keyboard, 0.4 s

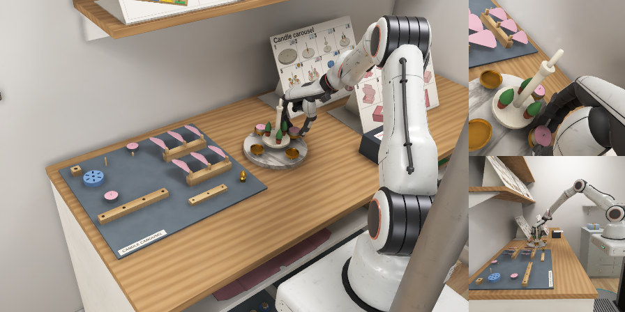R 233 836 1276, -2 100 2, -82 -2 57, 31, tips 21 39 177, 34 91 178, 9 91 177, -14 60 80, -31 60 72. Base. Camera 898, 2 60 80, 100 -4 0

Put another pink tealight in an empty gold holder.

> r4 w1 z7 thumb -1 -5 0 index 0 5 0 middle 0 6 1
